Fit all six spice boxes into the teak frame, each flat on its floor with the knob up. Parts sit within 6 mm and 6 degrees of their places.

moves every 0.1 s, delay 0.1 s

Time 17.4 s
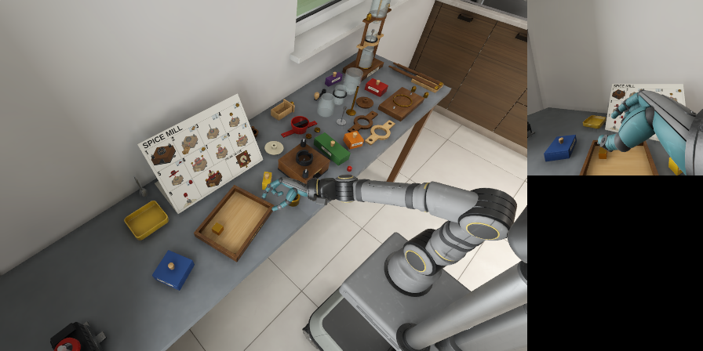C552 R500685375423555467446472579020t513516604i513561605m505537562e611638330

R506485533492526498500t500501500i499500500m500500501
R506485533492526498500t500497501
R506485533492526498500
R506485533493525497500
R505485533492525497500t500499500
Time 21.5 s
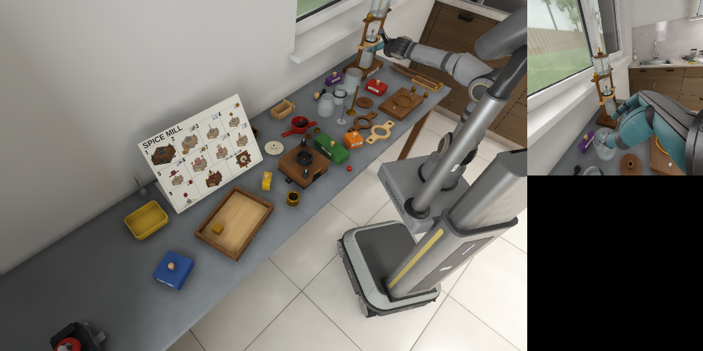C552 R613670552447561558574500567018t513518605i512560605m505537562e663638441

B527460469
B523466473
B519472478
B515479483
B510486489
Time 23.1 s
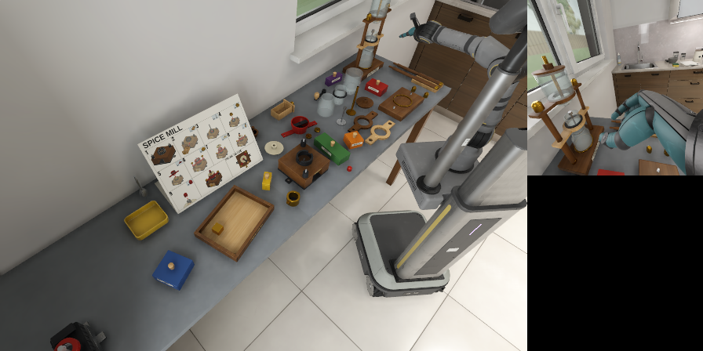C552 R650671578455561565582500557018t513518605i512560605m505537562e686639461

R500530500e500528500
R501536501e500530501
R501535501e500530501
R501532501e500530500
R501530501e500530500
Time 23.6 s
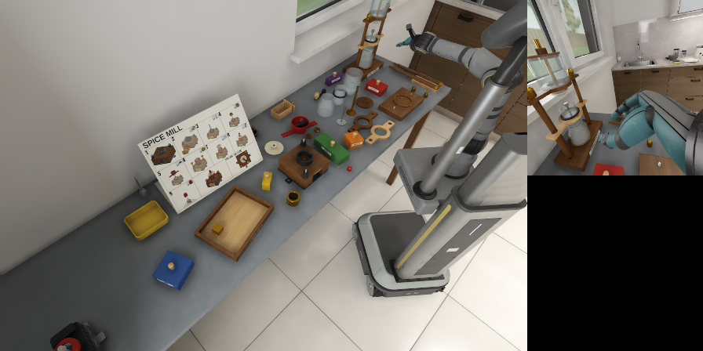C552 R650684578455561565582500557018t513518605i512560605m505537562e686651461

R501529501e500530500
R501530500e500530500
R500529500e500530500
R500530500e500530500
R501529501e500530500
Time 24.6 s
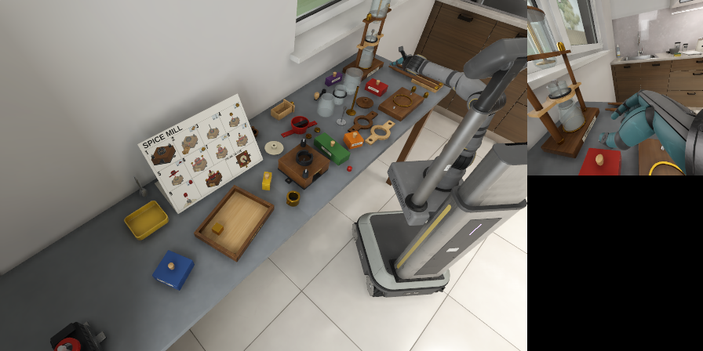C552 R650705578455561565582500557018t513518605i512560605m505537562e686672461

R500529500e500530500
R501530501e500530500
R501529501e500530500
R501529501e500530500
R501529501e500530500
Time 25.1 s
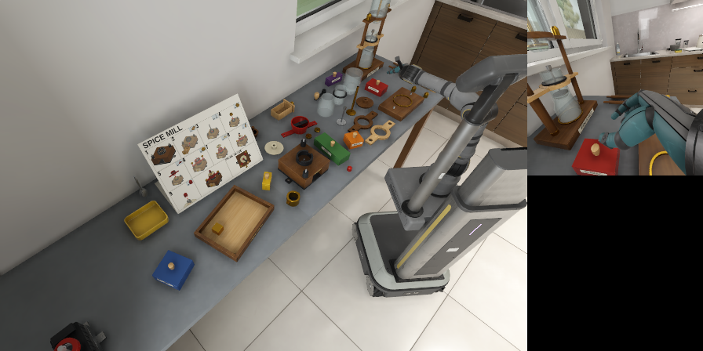C552 R650717578455561565582500557018t513518605i512560605m505537562e686683461

R500527500e500530500
R500523500e500530499
R500517500e500523499
Re500515500
R501505501
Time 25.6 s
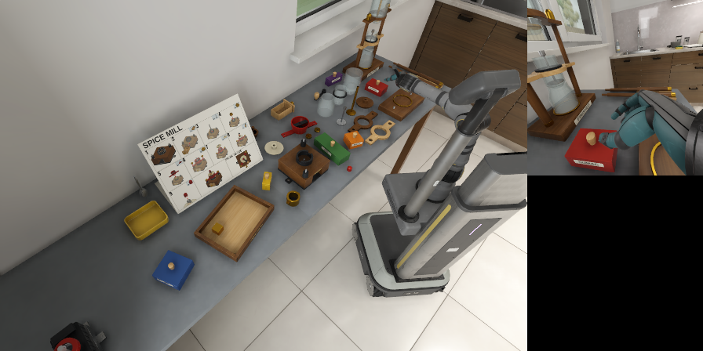C552 R650726578455561565582500557018t513518605i512560605m505537562e686694461

hold
hold
hold
R495508506
R490515512
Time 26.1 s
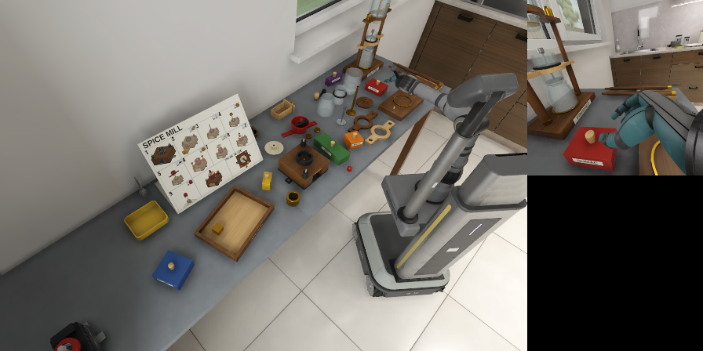C552 R650728578455561565582500557018t513518605i512560605m505537562e686696461

R485521519
R483524523t500503500i500498500
R483523522500501500500t500505499i501497499m500500499
R486520519t500502500i500498500m500499500
R490514513t500503500i500498500
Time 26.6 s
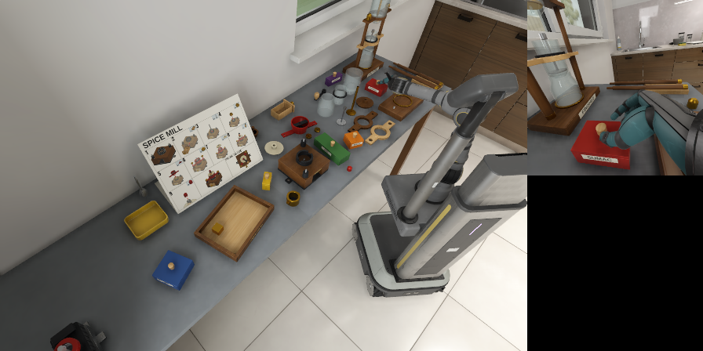C552 R645735585455562565582500557014t513521604i513558605m505537562e691697474

R495508508500500500500t500506499i500495499m500500498
Rt500499500i500500501m500501500
Rt500501500i500499500
Rt500503501i500497501
Rt500504500i500495500m500500501
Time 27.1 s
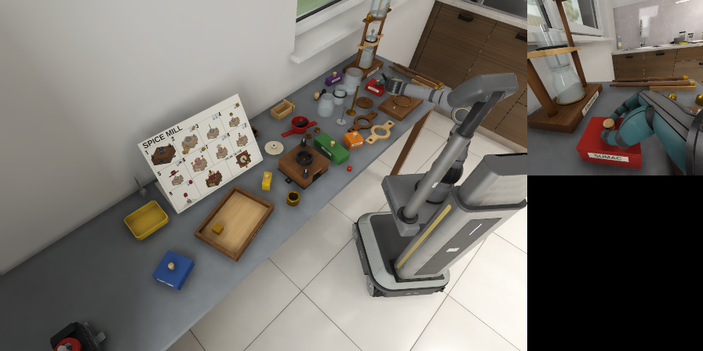C552 R643738587455562565582500557010t513524604i513556605m505537562e692699481

Rt500505500i500495500
Rt499505500i500494500
Rt500504499i500496499
Rt500508497i501492497m500500497
Rt501508497
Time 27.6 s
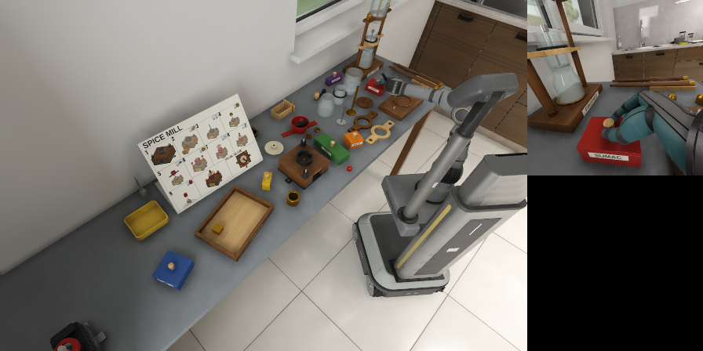C552 R643738587455562565582500557006t513526605i513553606m505537562e692699481

Rt501510497i502490497
Rm500500497
hold
hold
Rm500500497
hold
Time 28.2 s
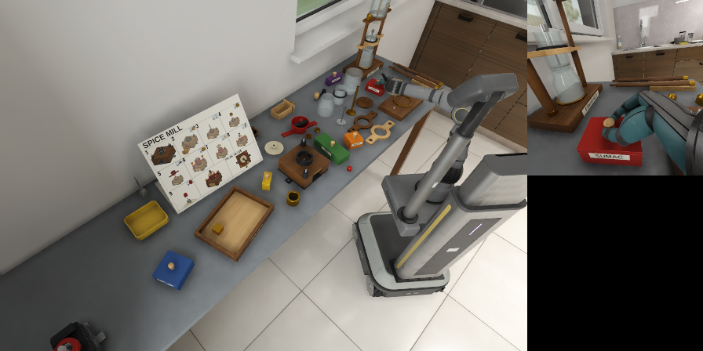C552 R643738587455562565582500557005t513527604i513552605m505537556e692699481

R501499500
R502499500t501509498m500500498
hold
hold
hold
R501487500
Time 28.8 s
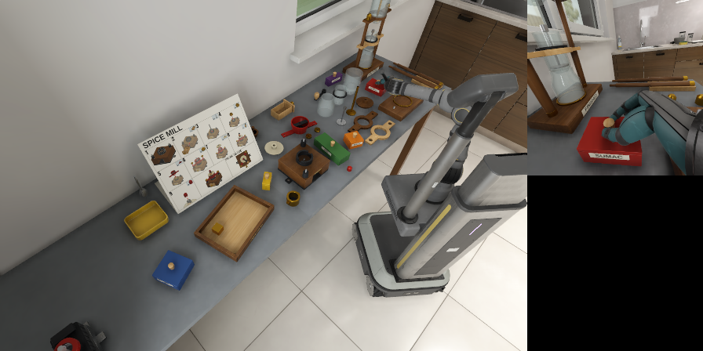C552 R643738587455562565582500557005t513527605i513552605m505537554e692699480

R500474500
R500458497500503501500
R500448492500507501500
R499441483500513500500
R498437474500519500500
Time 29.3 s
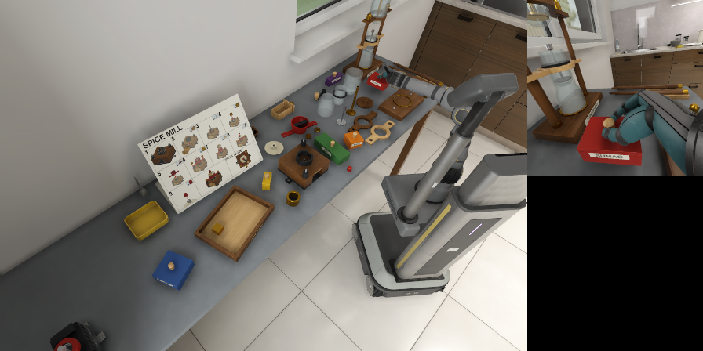C552 R643726586457561567584500554005t513527605i513552605m505537554e692698479

R497438465500523500500
R497440460500525500500
R497442456500526500500
R497445456500526500500
R498452460500523500500
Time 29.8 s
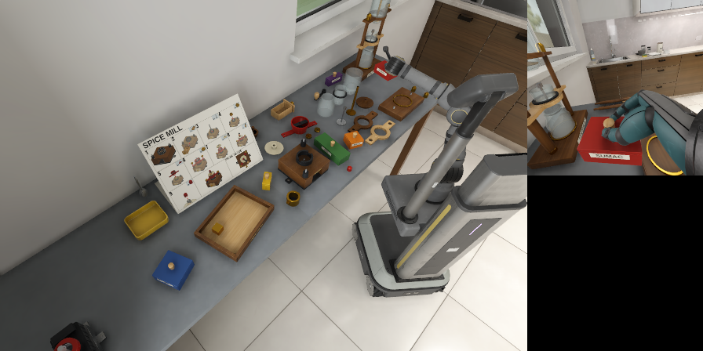C552 R642703573478561576596500527005t513527605i514552605m505537554e687699481

R499462468500519500500
R500476479500513500500
hold
Rt503510498i501491498m500501499
R501498499
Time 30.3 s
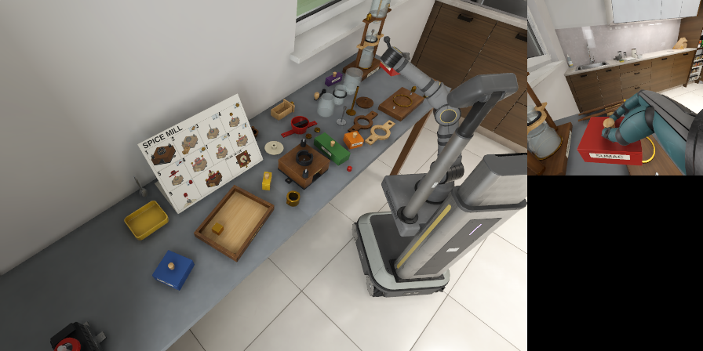C552 R642691563494562579600500508005t513527605i514552606m505537554e677703486

hold
hold
hold
Rt500509497i501490497 B498503502
B495508505
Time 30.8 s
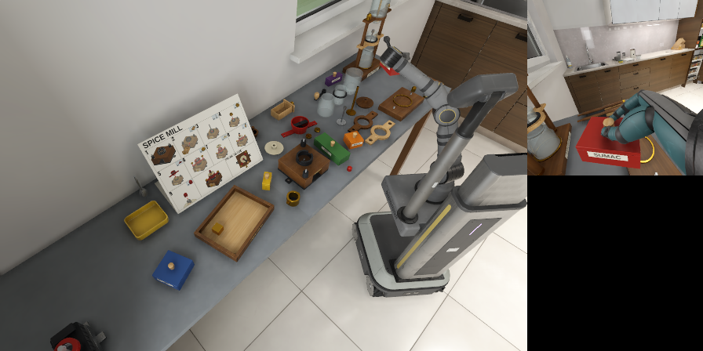C552 R642691563494561579600500507005t514527605i513553606m505538553e676704487

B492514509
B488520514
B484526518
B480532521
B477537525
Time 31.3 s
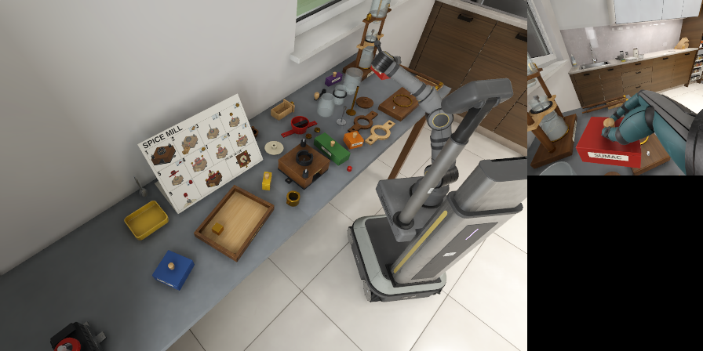C552 R628691554491561578599500511005t513527605i513552606m505538553e667704481

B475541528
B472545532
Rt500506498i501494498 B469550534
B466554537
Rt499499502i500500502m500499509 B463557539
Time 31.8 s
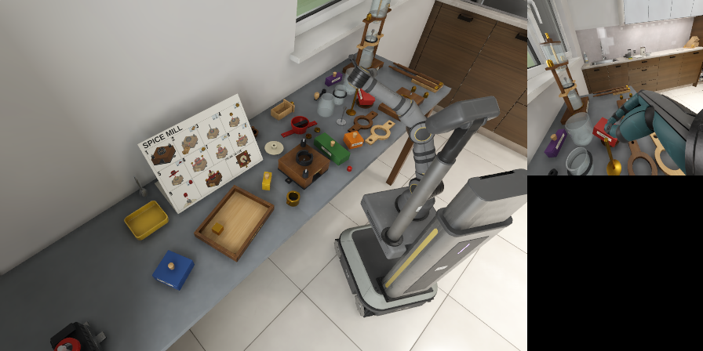C552 R591691527481561577597500523000t514535603i514544604m505538553e637704457

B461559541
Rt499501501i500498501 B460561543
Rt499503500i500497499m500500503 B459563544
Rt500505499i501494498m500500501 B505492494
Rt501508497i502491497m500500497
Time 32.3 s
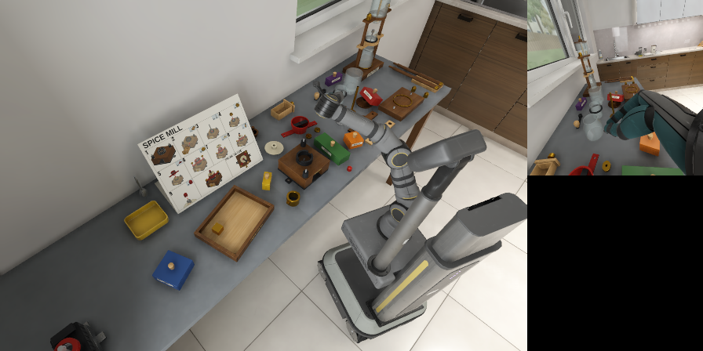C552 R555691492472561574593500536000t513534605i514544606m505537562e613704432

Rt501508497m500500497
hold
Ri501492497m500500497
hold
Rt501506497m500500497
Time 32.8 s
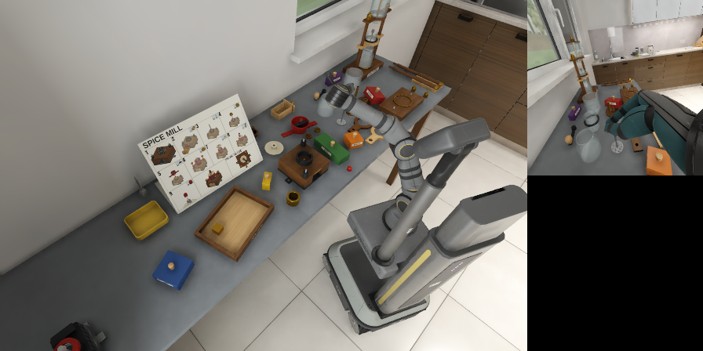C552 R571691508476561575595500531000t513535604i515543605m505537558e621704442

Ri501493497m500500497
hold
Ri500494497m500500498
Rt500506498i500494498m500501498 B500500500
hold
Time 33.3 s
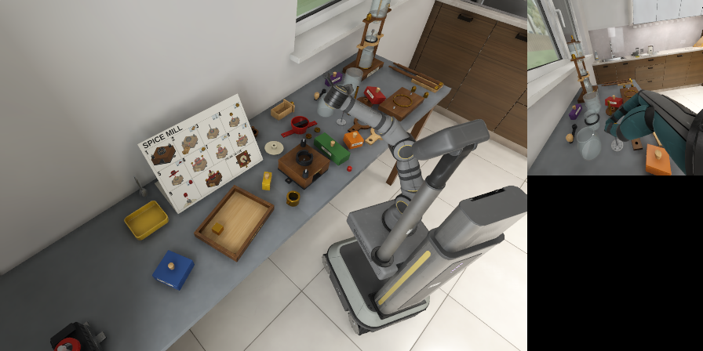C552 R569691507475561575595500531000t513535604i515542605m505537554e621704441

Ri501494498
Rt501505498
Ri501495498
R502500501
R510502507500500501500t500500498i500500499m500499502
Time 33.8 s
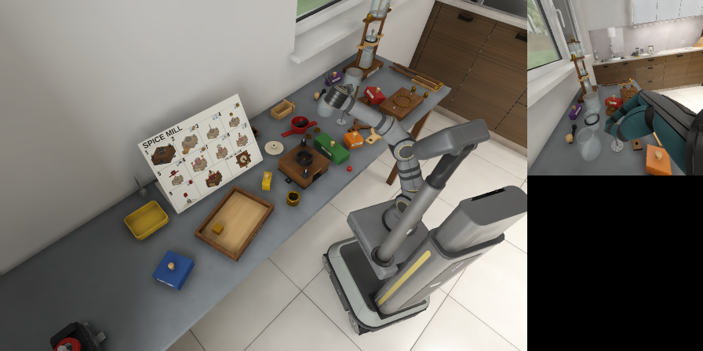C552 R570691507475561575595500531000t513534604i516542605m505538553e621704441

R522504515499500502500t500489500i499511501m500499506
R537507526499500504500t499482500i498519501m500500506
R550512535498499505500i497519501m500500505
R558516540498499506500t500490501i498511500m500500504
R562520542498499506500
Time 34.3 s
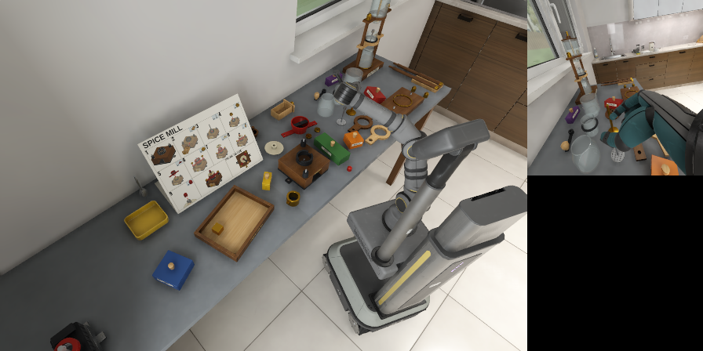C552 R580693515473561574595504531018t512518603i514560606m505537560e630700439

R563523542498500506500t501499501m500500502
R563526543498500506500i499500499
R563527543498500507500t500501500i499499500
R562529543498500507500i500499500
R561530542498500507500t500501500i500499500
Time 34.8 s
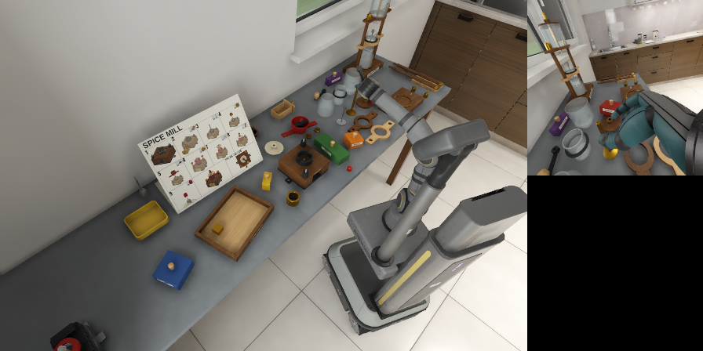C552 R603703531467561573594512532020t513517604i513562606m505537562e639696427

R561532541498500507500t500501500
R559534541498499506500t500501500
R559536540499499506500
R558538540499500506500
R556538538499500506500
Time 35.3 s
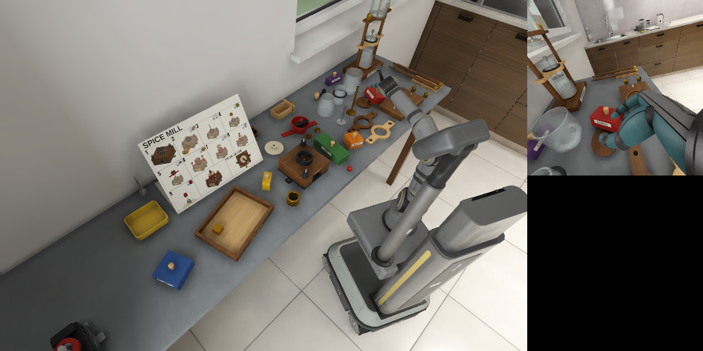C552 R627716548461559571592522533019t513518604i513561606m505537562e642696430

R548534533499500505500
R538529526499500504500
R525520517499500503500
R515512510
hold
